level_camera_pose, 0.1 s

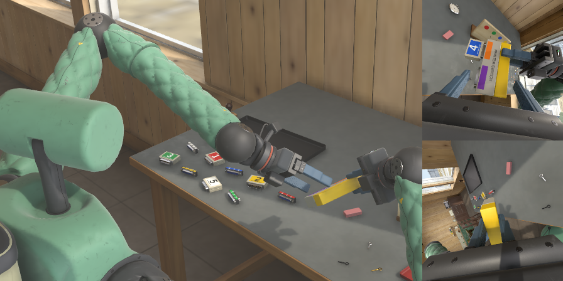R 269 874 1349, -41 58 70, 33 81 -48, 25. L 175 865 1339, 83 56 -1, 39 -58 -72, 92. Camera 1080, -3 48 88, 100 7 0
R567718587459558570533581452025 L544716585583556499539442428092

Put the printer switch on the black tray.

R567719587459558570533581452000 L548720584582557500540443428090
